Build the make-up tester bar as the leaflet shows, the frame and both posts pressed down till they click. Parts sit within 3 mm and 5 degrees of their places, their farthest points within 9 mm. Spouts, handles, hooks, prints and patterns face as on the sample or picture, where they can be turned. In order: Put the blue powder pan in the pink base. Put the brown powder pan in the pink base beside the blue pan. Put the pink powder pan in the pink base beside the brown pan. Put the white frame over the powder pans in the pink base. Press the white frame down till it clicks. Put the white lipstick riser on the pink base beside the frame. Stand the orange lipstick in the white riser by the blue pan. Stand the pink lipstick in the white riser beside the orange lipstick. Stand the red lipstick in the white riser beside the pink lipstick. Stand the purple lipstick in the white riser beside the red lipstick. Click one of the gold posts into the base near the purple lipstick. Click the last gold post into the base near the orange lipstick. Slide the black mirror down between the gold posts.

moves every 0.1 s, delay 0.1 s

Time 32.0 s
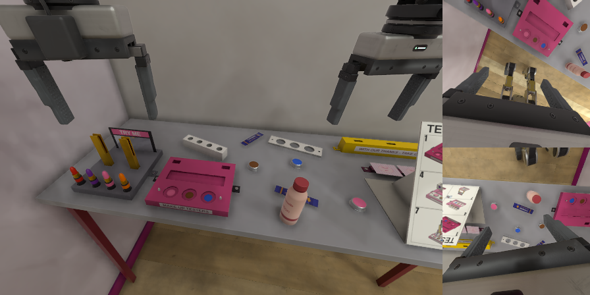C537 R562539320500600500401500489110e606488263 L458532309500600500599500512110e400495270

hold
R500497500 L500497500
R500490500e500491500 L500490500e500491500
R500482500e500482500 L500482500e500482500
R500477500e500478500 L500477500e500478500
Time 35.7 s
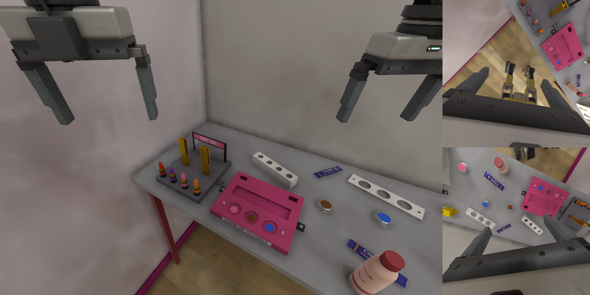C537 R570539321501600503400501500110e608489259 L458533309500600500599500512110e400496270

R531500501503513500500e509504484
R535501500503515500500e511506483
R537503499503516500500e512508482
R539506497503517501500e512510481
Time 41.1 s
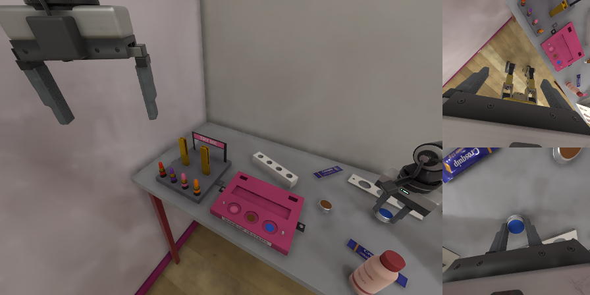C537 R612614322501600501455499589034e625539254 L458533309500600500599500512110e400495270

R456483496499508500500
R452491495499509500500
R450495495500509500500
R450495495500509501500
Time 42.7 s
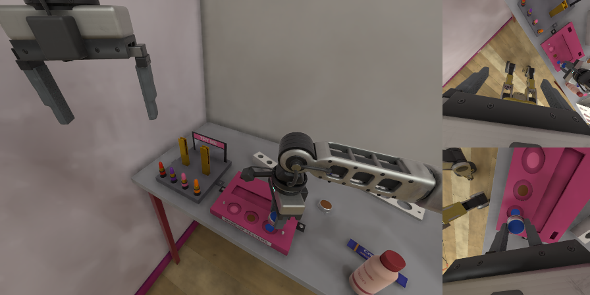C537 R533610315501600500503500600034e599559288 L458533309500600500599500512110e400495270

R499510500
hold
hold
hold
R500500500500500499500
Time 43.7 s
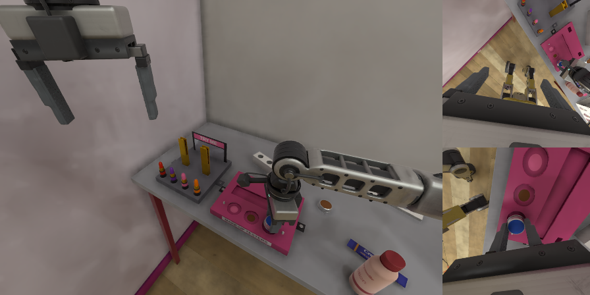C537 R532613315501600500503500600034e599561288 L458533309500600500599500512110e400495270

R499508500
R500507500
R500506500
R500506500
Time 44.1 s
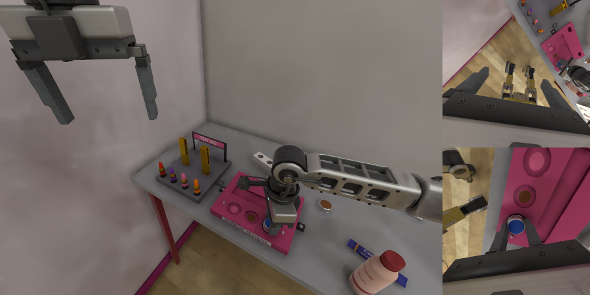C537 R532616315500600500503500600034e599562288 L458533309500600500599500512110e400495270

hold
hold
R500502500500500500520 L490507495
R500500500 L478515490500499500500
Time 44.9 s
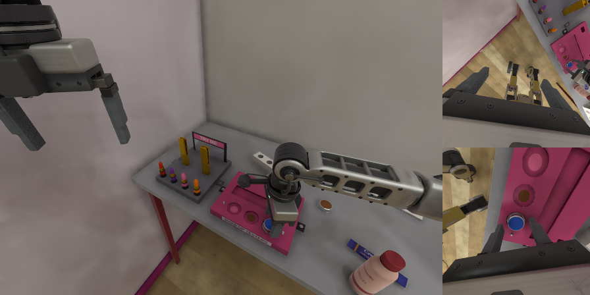C537 R533611315500600500503500600054e601558287 L443543301500600500599500514110e384506258

R541483516 L458528480
R546494518 L459528480499498500500
R547500519 L461527481499497500500
R548502519 L464524483
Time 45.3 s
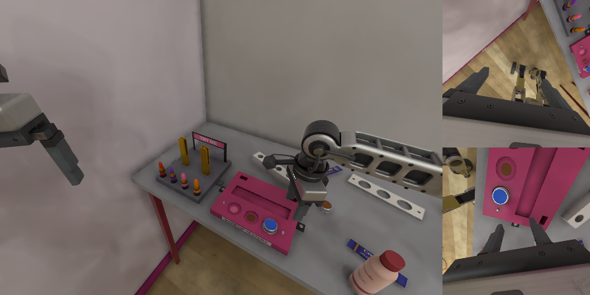C537 R552605323500600500503500600054e611552279 L424556292501600500598499518110e373518241

R548503519 L473518487500499501500
R547506519 L482513491500499501500
R541514516 L491506495
R533520513 L497501499
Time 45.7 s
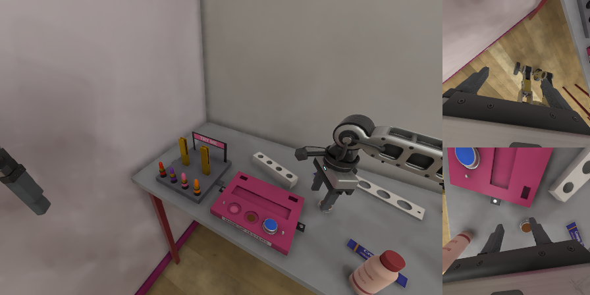C537 R572607331500600500503500600054e616549273 L414564287500600500598500520110e370525232

R519521508
R508518503
R501511500
hold
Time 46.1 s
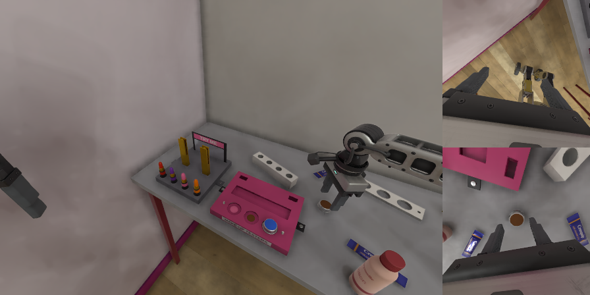C537 R580615333500600500503500600054e616551272 L413563287500600500598500520110e370525232

hold
hold
hold
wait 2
R500507501
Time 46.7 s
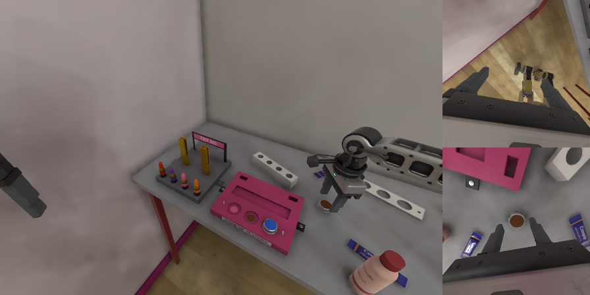C537 R579616333500600500503500600054e616551272 L413563287500600500598500520110e370525232

R501514501
R500516501499499500500
R500512500
R500506500500500500500
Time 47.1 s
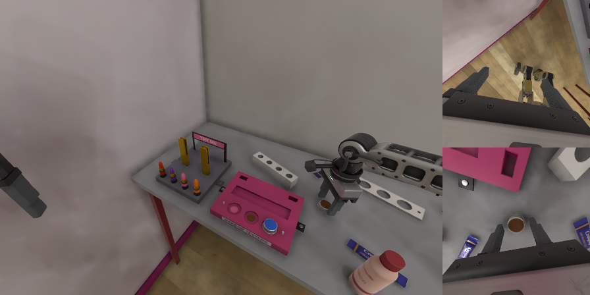C537 R580621334500600500502500600054e615553273 L413563287500600500598500520110e370525232

R500502500
hold
hold
R500500500500500500477
hold
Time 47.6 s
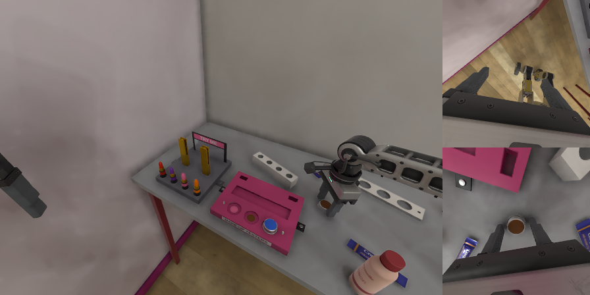C537 R580622334500600500502500600042e615553273 L413563287500600500598500520110e370525232

hold
hold
R500498500
R498489499500501500496
R494478499500502500500
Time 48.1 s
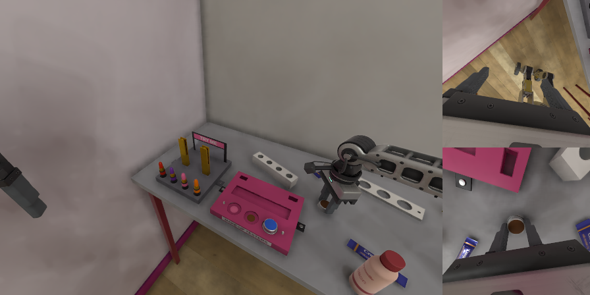C537 R580621334500600500503500600034e615552273 L413563287500600500598500520110e370525232

R482473496500505500500
R468475493500508500500
R458481492500510500500
R454488491500511500500e486505518
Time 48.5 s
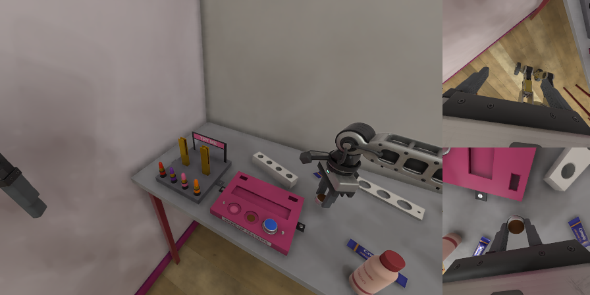C537 R569610332500600500512500599034e613552276 L413563287500600500598500520110e370525232

R452492490500512500500e482506521
R452494490499512500500e480506522
R452493491500512500500e476508523
R452494490500513500500
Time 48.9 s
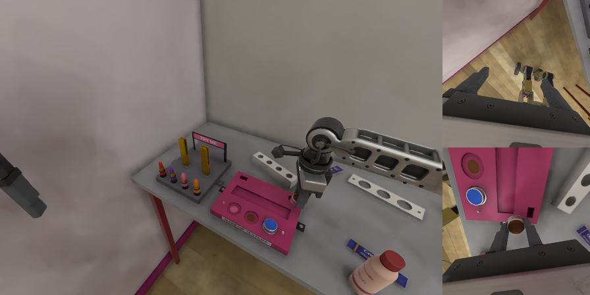C537 R548607328501600500529500596034e604555286 L413563287500600500598500520110e370525232

R452495490500513501500
R453498490500512501500
R459506492500510500500
R468515494500508500500
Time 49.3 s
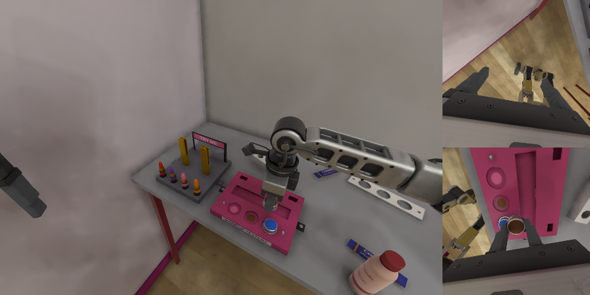C537 R527605323500600500546500589034e591559295 L413563287500600500598500520110e370525232

R481518496500505501500
R492516498500502501500
R499510500
hold
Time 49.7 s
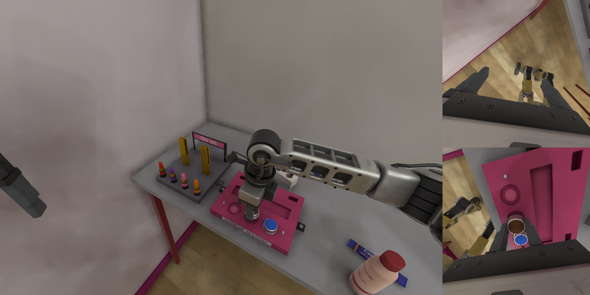C537 R520612322500600500552500585034e587563295 L413563287500600500598500520110e370525232

hold
hold
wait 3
R500504500500500499500
R500508500
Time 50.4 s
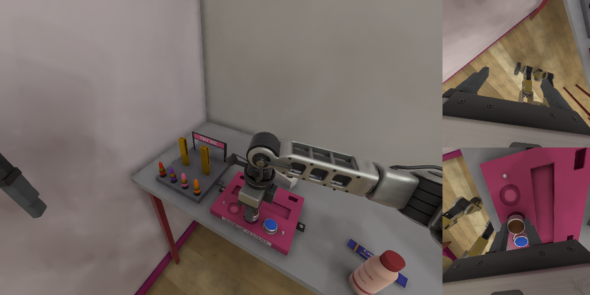C537 R520613322500600500552500585034e587563295 L413563287500600500598500520110e370525232

R500508500
R500506500
R500506500
R499506500
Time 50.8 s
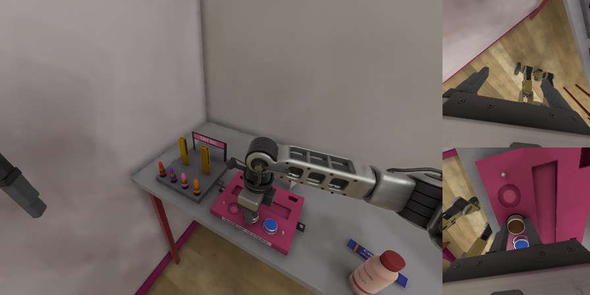C537 R520616322501600500552500585034e587564295 L413563287500600500598500520110e370525232

R499504500
hold
hold
R500501500500500500520
hold
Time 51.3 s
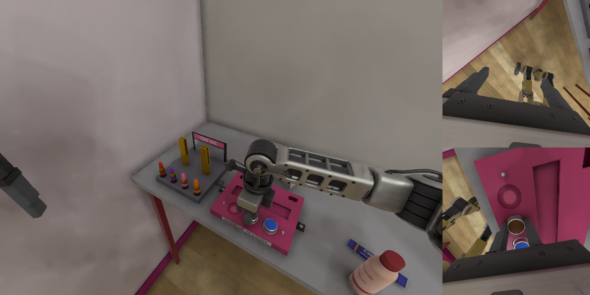C537 R520617322501600500552500585034e587565295 L413563287500600500598500520110e370525232

hold
hold
R500492500
R500480500
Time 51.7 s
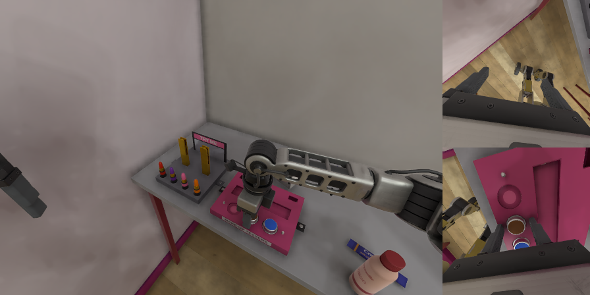C537 R520616322501600500552500585054e587564295 L413563287500600500598500520110e370525232

R502466499
R505455498
R511451495e511472505
R519452492e520462501
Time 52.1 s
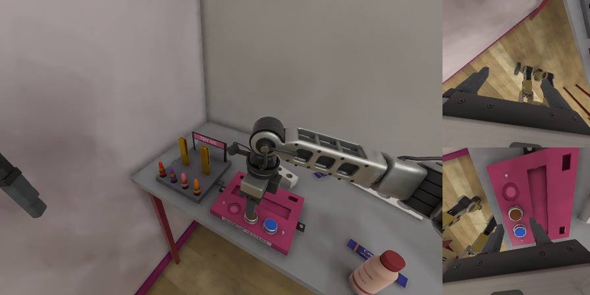C537 R523598321500600500552500585054e589556297 L413563287500600500598500520110e370525232

R528458488e529463492
R536468483e534473482
R542478480e539484472
R547486479e538490465
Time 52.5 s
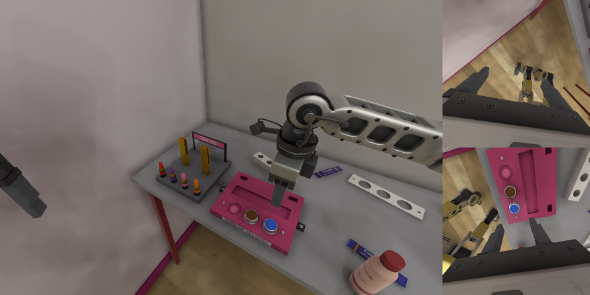C537 R538583314500600500552500585054e604543290 L413563287500600500598500520110e370525232

R549493479 L500500500
R549498478
R549500478
R548501478
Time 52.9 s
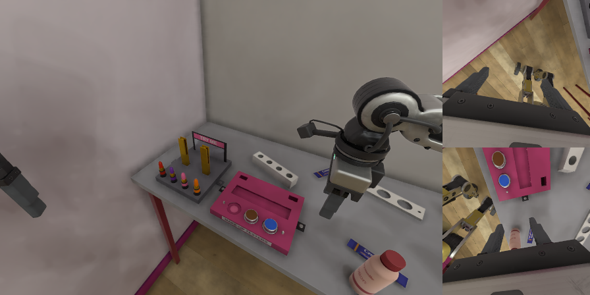C537 R559581304500600500552500585054e620539268 L413563287500600500598500520110e370525232

R549500478
R549500478
R549500478
R549500478
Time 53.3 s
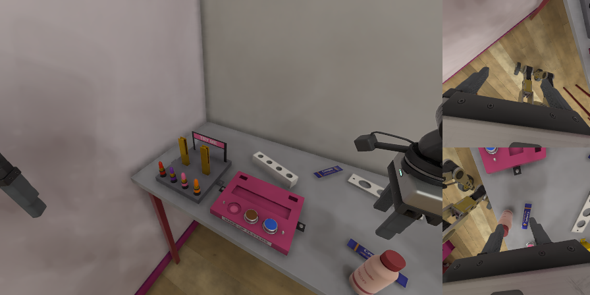C537 R581581294500600500552500586054e628530240 L413563287500600500598500520110e370525232

R550500477
R550500477
R549501478
R548505479
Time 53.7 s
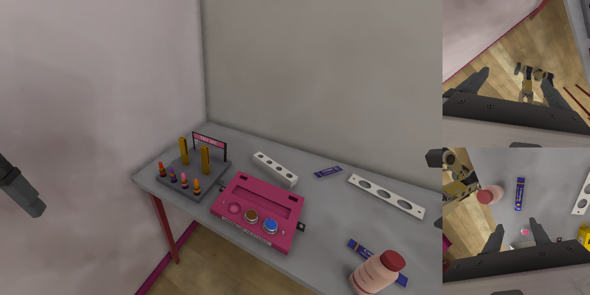C537 R602581284500600500552500585054e624522216 L413563287500600500598500520110e370525232

R546513479e489495469
R543523480
R537533484
R529541488
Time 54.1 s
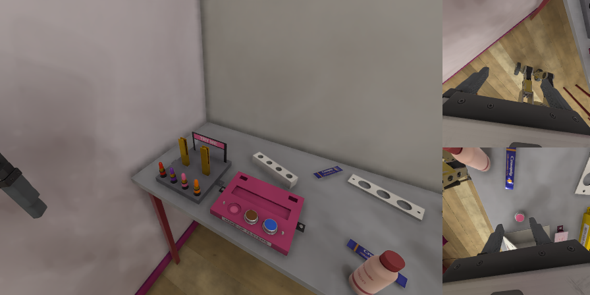C537 R621592276500600500552500585054e620520206 L413564287500600500598500520110e370525232

R519545491
R511546495e505506509
R505539498e506509511
R502528499
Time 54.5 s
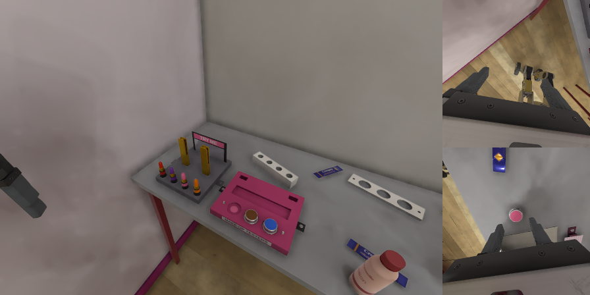C537 R627611273500600500552500585054e622522209 L413563287500600500598500520110e370525232

R501516500
R500506500
R499501500
hold
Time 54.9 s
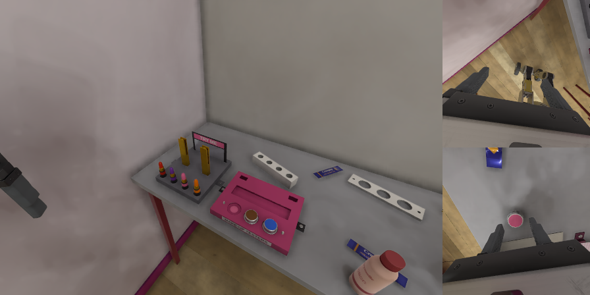C537 R627615273501600500552500585054e623523211 L413563287500600500598500520110e370525232

hold
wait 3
R500507499
R500515499
R500516500
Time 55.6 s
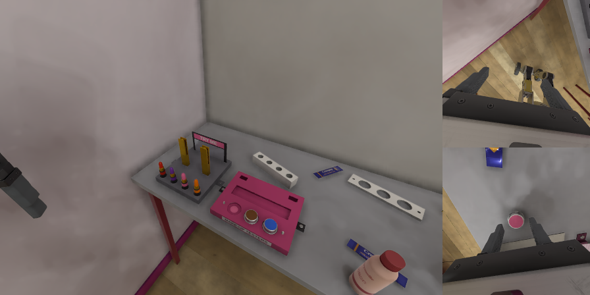C537 R627618273500600500552500585054e624524213 L413563287500600500598500520110e370525232

R500512500
R500506499
R500502500
hold
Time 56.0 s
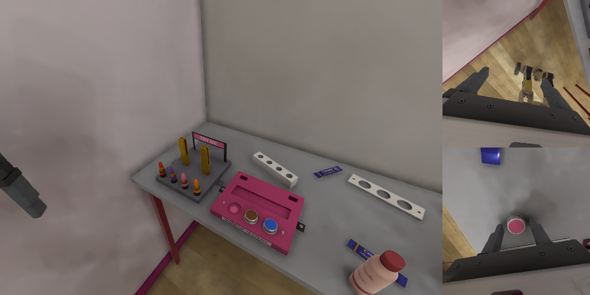C537 R627622273500600500552500585054e624524215 L413563287500600500598500520110e370525232

hold
R500500500500500501477
hold
hold
hold
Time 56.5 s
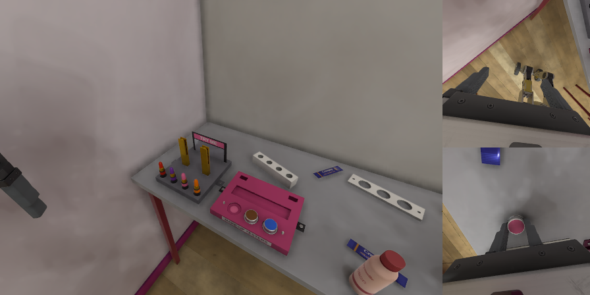C537 R627622273500600500552500585034e624524215 L413563287500600500598500520110e370525232

R500498500500500500496
R500487500
R499474500e495496486
R497461501e493495482
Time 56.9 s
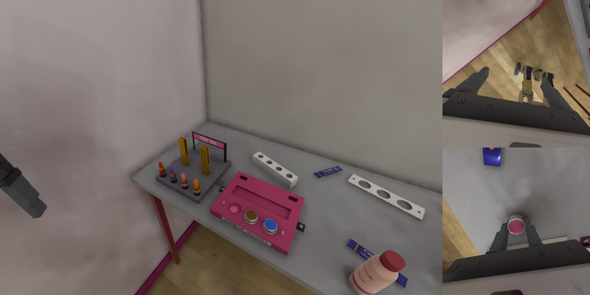C537 R627616273500600500552500585034e623523211 L413564287500600500598500520110e370525232

R495452503e492493483
R491450504e493493487
R486451506e495494492
R479454510e499497499
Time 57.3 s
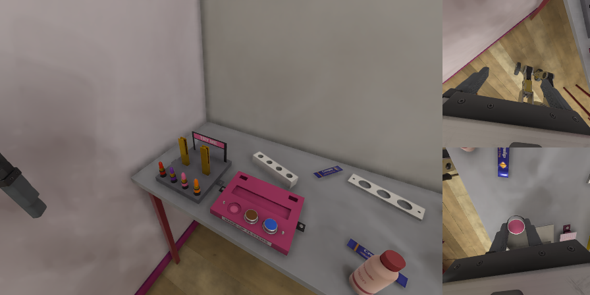C537 R623594275500600500552500585034e620520205 L413563287500600500598500520110e370525232

R472459514e503500507
R464467518e507502517
R458477520e510504526
R454487522e513508534
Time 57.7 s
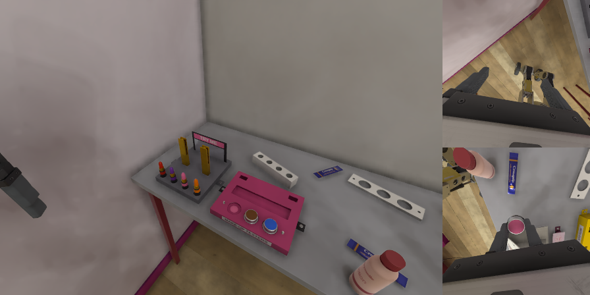C537 R608579282500600500552500585034e623520211 L413563287500600500598500520110e370525232

R453495522e513513541
R452498523500500500500e511513549
R452500523e508516555
R452501523e503521560
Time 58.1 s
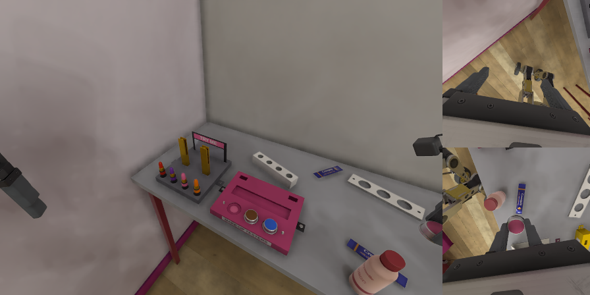C537 R587578292500600500552500585034e628527233 L413563287500600500598500520110e370525232

R452500523
R452500523
R452500523
R452500523
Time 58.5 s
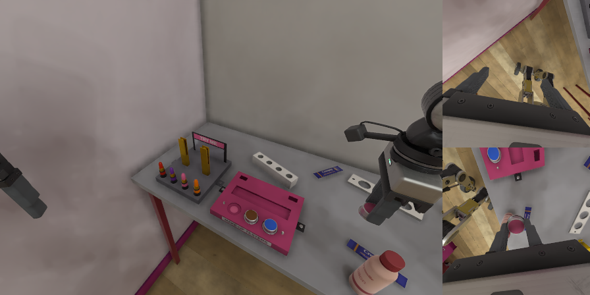C537 R566578302500600500552500585034e623537261 L413564287500600500598500520110e370525232

R452500522
R452501522
R452500523e464503547
R452500523e465489541
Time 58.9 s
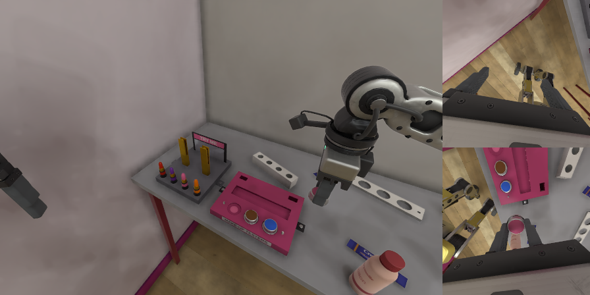C537 R545578312500600499552500585034e608543285 L413564287500600500598500520110e370525232

R452501522e464484536
R453505522e461488532
R454511522
R458520520
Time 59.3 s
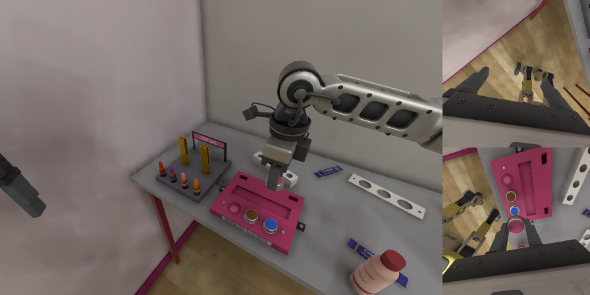C537 R524580322501600499552500585034e591538300 L413563287500600500598500520110e370524232

R462529518
R470539514
R478546510
R487547506
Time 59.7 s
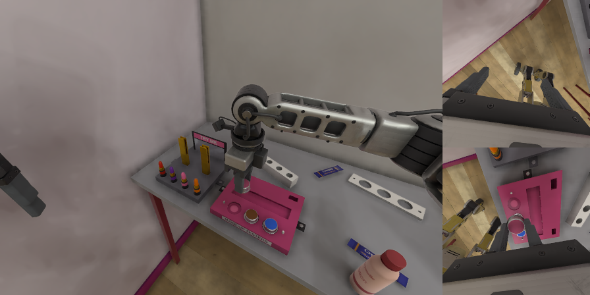C537 R511596329501600500552500585034e578545305 L413563287500600500598500520110e370524232

R493544503
R497534501
R499523500
R500512500500501500500
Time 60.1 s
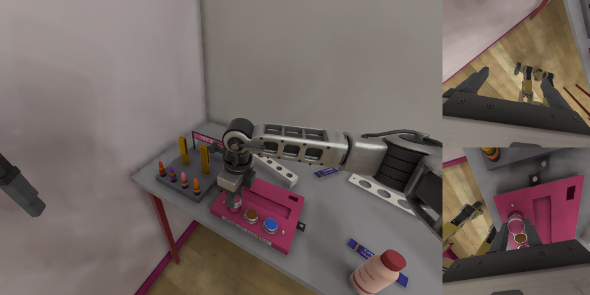C537 R508611329500600500552500585034e576552304 L413563287500600500598500520110e370524232

hold
hold
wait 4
R501504500
R501508500
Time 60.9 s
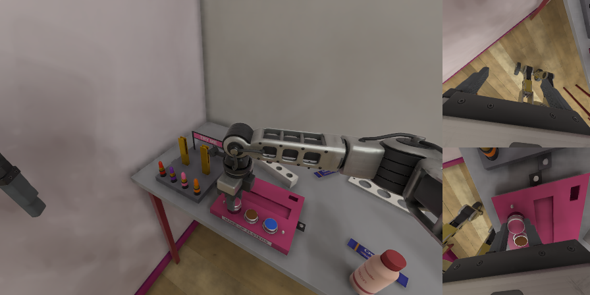C537 R509612329500600500553500585034e576553304 L413563287500600500598500520110e370524232

R500509500
R499507500
R500506500
R500506500
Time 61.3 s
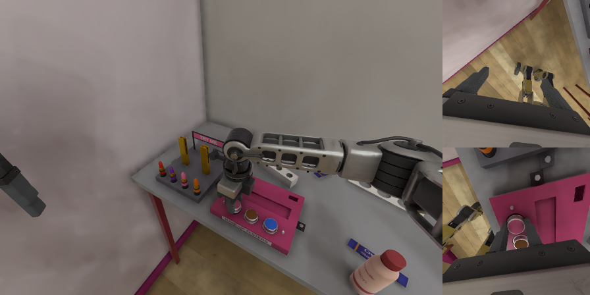C537 R509615329500600500553500585034e576554304 L413563287500600500598500520110e370524232

hold
hold
R500501500500500500539
hold
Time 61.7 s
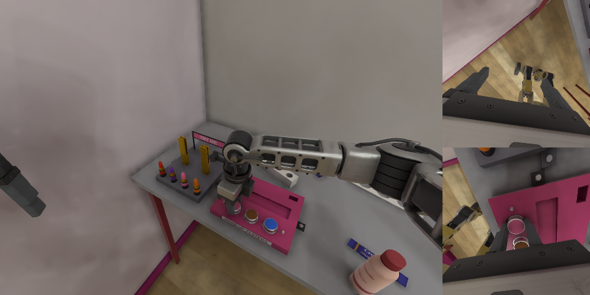C537 R509616330500600500553500585036e575555304 L413563287500600500598500520110e370524232

hold
hold
R500498500
R501487500
